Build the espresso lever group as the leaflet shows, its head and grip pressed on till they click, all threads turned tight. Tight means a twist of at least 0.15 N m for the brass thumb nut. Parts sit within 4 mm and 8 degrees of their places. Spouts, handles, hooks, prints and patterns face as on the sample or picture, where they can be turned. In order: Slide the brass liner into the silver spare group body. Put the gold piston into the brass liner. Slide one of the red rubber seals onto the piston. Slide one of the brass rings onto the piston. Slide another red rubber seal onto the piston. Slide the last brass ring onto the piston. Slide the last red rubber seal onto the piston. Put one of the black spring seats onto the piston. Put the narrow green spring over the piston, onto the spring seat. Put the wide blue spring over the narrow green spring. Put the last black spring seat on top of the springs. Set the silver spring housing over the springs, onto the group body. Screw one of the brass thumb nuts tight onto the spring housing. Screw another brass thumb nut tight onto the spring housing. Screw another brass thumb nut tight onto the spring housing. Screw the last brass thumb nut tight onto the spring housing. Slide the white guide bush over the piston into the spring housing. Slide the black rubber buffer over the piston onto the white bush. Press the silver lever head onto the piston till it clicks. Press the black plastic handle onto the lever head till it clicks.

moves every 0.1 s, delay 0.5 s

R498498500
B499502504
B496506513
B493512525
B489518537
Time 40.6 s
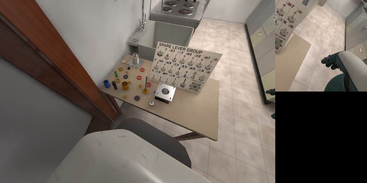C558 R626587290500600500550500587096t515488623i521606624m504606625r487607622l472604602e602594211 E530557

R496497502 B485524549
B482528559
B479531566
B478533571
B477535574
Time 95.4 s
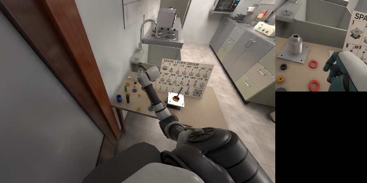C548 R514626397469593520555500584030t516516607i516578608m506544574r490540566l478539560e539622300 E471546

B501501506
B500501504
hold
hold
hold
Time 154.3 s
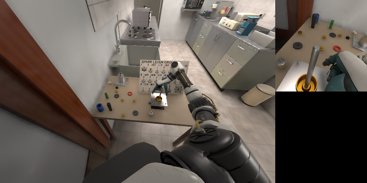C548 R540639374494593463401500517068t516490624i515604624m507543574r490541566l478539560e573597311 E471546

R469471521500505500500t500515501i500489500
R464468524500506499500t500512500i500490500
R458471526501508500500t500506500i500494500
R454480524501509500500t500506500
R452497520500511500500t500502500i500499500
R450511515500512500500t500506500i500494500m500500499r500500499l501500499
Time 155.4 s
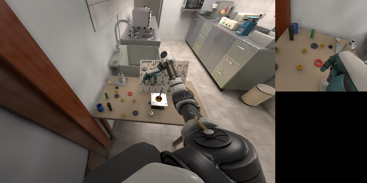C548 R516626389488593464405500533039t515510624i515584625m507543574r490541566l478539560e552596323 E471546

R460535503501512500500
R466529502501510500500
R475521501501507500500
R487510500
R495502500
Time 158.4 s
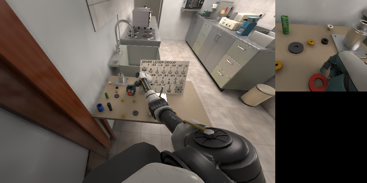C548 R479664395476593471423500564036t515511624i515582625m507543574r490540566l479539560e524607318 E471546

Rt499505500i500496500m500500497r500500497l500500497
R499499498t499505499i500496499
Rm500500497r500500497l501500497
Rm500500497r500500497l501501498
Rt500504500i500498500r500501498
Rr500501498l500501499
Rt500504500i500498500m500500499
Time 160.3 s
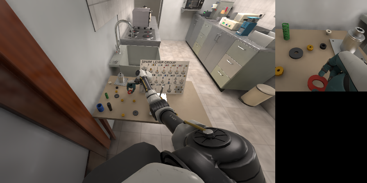C548 R479657395476593471423500564017t516524624i516569625m507543568r490541561l479540555e525608317 E471546

R523473485500495500500m500500502
R530466480500493500500r500500501l501500501
R533462478500492500500r500500501
R535461477500492500500
R535460477500492500500
R535460477499492500500
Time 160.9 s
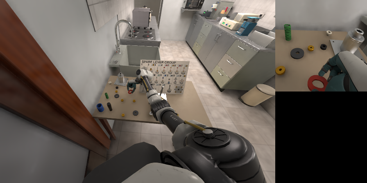C548 R481654394477593471422500562018t515524625i516570625m507543571r490541563l478539557e528609316 E471546

R535460477499492500500
R535460477499492500500
R535460477499492500500
R535460477499492500500
R535460478499492500500
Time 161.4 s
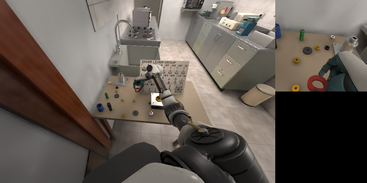C548 R497637384480593469415500552018t515524625i516570625m507543572r490540564l479539558e548610313 E471546

R536461478499492501500
R539467482500490501500
R543476488500488500500
R540489496500488500500
R531501503499489500500
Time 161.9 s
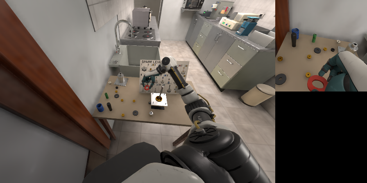C548 R515618373486593466408500540018t515524625i516570625m507543572r490540564l479539558e573598311 E471546

R519507505499492500500
hold
hold
hold
R500498498
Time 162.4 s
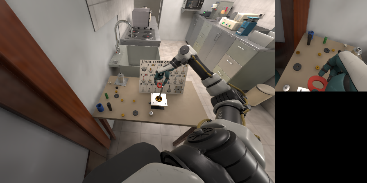C548 R534605366492593464403500524018t515524625i516570625m507543572r490540564l479539558e590577308 E471546

hold
R500503499
R500511499
R500523499
R500535499
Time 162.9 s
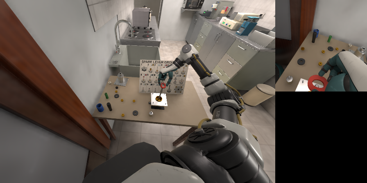C548 R539608367494593463401500517018t515524625i516570625m507543572r490540564l479539558e588579309 E471546

R500544499
R500549499
R499547499
R499542499
R499533499
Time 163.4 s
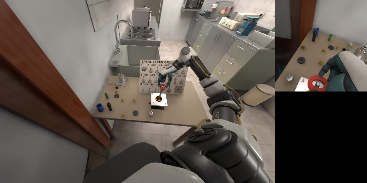C548 R540612367494593463401500517018t515524625i516570625m507543572r490540564l479539558e588581308 E471546

R500524499
R500514499
hold
hold
hold
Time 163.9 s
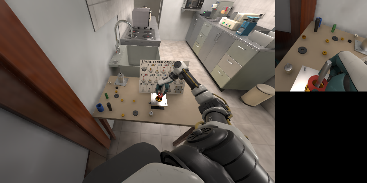C548 R540635367494593463401500517018t515524625i516570625m507543572r490540564l479539558e582593306 E471546

R498498499
hold
R498498499
hold
hold
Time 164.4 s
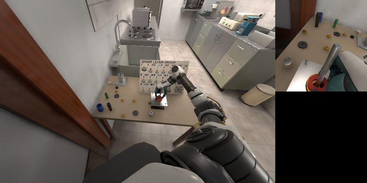C548 R540643368494593463401500517018t515524625i516570625m507543572r490540564l479539558e579597306 E471546

Rt499500500i499500500m500500501
Rt499495500i499505500r500500501l500500501
Rt500490500i500510500m500500502
Rt500490500i500510500r500500502l500500501
Rr500500501
hold
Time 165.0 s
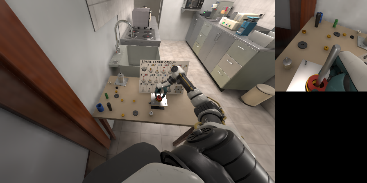C548 R540643368494593463401500517018t515524625i515570625m507543572r490540564l479539558e579597306 E471546

hold
hold
hold
hold
R499501498t500497500i500503500
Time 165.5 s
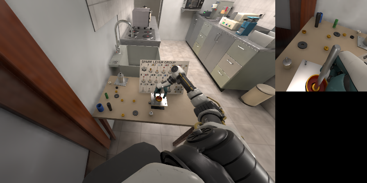C548 R540643368494593463401500517034t515513625i515581626m507543574r490540566l479539559e579597306 E471546

R500505498
R500507498
R500506498
R500503498
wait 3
Rt500505500i500496500
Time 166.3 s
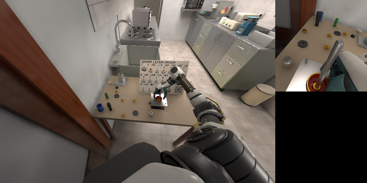C548 R540645367494593463401500517039t515510625i515584626m507543574r490540566l479539559e579598306 E471546

hold
Ri500495500
Rt500504500i500495500
Ri500495500
Rt501500500i500498500
Rt501504499i501494499m500500499r500500499
Rt501509499i501490499m500500497r500500497l500500497
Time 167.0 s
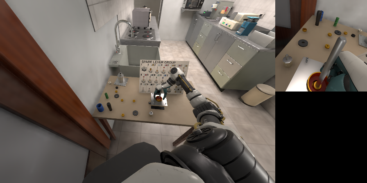C548 R540646367494593463401500517033t515514625i515580626m507543574r490540566l479539559e578598305 E471546

Rt500511498i501488498l501500497
Rm500500497r500500497
Rt500512498i501487498m500500497r500500497l501501498
R499498500t501512499m500500497l500500498
R499498501m500500497r500500497l500500498
R499498502m500500497r500500497l500500498
hold
Rm500500497r500501497l500501498
hold
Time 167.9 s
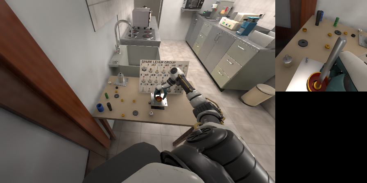C548 R540646367494593463401500517030t515516624i515578625m507543570r490540562l479540556e578598305 E471546

hold
R499498501t499512498m500501498r499501499l500501499
R499498502
R498498503
Rm500501499r500502499l500501499
R499498502
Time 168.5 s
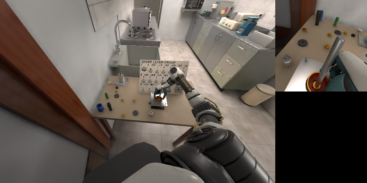C548 R540646368494593463401501516030t516515625i515578625m507543565r491541557l479540552e577599306 E471546

hold
hold
R499498502
R498498503
R498498504t497513499
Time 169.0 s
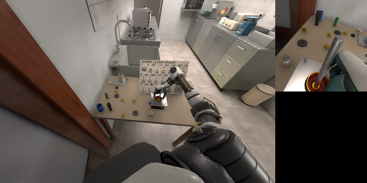C548 R539646369494593463401500516031t516514624i515577625m507545563r490543556l478542551e576599307 E471546

hold
R499498501
R500498498
R501498497
R501498496
hold
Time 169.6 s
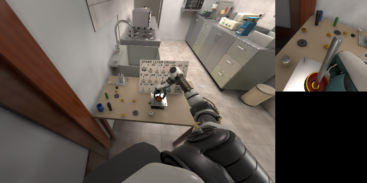C548 R539646369494593463401501516032t517514624i516576625m507545562r490543556l478542551e575599308 E471546

hold
hold
R499499498
R499499497
R499499496
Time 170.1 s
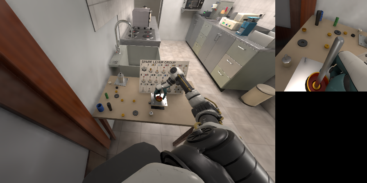C548 R540646368494593463401501517031t515515625i515577625m507545562r490543556l478542551e577599306 E471546

R499499496
hold
hold
hold
Rt500506499i501494499
Rt501500500i500499500
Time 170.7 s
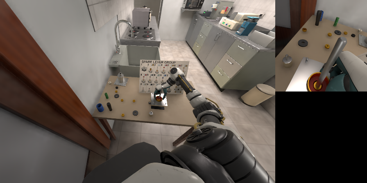C548 R539646367494593463401501517031t514515625i514577625m507545562r490543556l478542551e578598305 E471546

Rt500498500i500502500
Rt500496500i500504500
Rt500495500i500504500
R500498498
Rt501498500m500499505r500498504l500498503
Rt502500500m500498507r500499503l500499503
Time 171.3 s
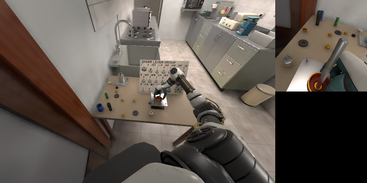C548 R539646367494593463401501517033t513514624i514579625m507545562r490543556l478542551e579598305 E471546

R499493500i501501500m500498508r500498507l501498506
R500484502t501501500m500500506r500499504l501499503
R501477507m500500505
R502474513r500500502l500500502
R502477516
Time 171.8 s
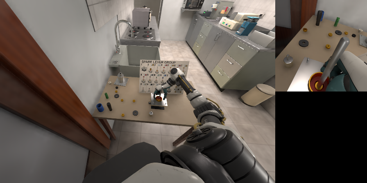C548 R540646367494593463401500517039t513509625i514583625m507544565r490542558l478541552e579598305 E471546

R502483516r500500502
R501490511r500500502l500500502
R500495505
Rr500499501
Rl501499501
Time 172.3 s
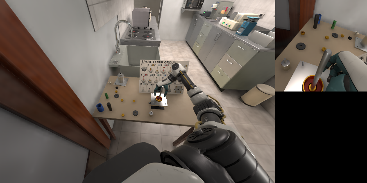C548 R540638371494593463401500517038t515510625i515584625m507543574r490541563l478540557e578596308 E471546

hold
hold
Rt500498500i500503501
Rt500491501i499510501
Rt500483500i500517500
Rt500481499i500517498
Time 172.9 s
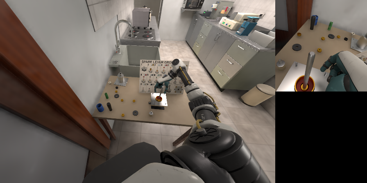C548 R541635375494593463401500517038t515510625i515584625m507543574r490540566l479539560e573595312 E471546

Rt501487498i501511498
hold
hold
hold
R488498507500501500500t500506501i500495501
R476498515500503500500t500515501i500488501
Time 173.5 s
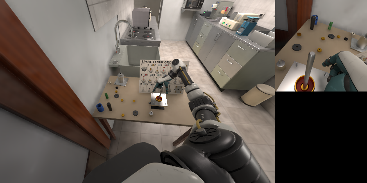C548 R541635375494593463401500517067t515491624i515603625m507543574r490540566l479539560e573595312 E471546

R462498522500505500500t499515499i499488500
R454498523501507500500t499512495
R447498516501510500500t500510489i500492489
R446498505501512500500t501511485i501489484
R447498491500513500500t501508497i500496498m500501499l500500499
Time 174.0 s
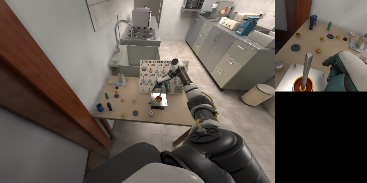C548 R538635377494593463402500518064t516492624i515599626m507543574r490540566l479539560e572595313 E471546

R449499480500514500500t500499499i500500496m500501500
R452502471500514500500t499499498i500499497
R457506465501514500500t499502495i500496495
R466512459500513500500t500501495i501498494
R474519455500511500500t500500501i500499500
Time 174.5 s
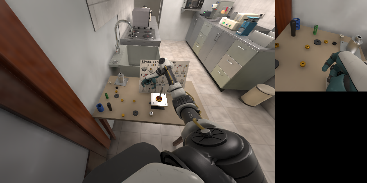C548 R515635384488593465406500533033t516514612i516580614m507543574r490540566l479539560e555600318 E471546

R485527454500508500500t500502501i500497499m500500498r500501498l500501499
R493532455500506501500t500500499i500499499m500499500r500501500l500500501
R500534455500505500500t500503498i500497497m500499499r500500499l500500499
R502533458500505500500t501505498i501496497m500500497r500500497l501500497
R502527465500504500500t501499498i500502498m500500501r500500501l500500501
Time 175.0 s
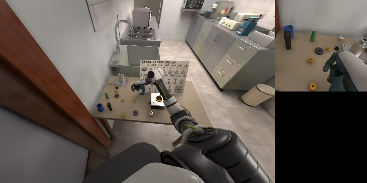C548 R494639369480593469416500554031t515515609i516578610m507544574r490540566l479539559e554615304 E471546

R501520474l500500502
R500510486500501500500t500497499r500500502l500500502
R500503495r500500501
hold
hold
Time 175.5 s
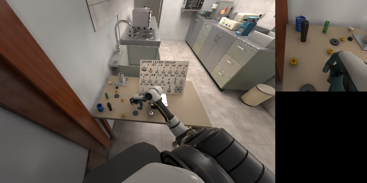C548 R491655348477593471422500562025t516519608i516574608m507544571r490540563l479539557e559626281 E471546

hold
hold
hold
R498499500
hold
hold
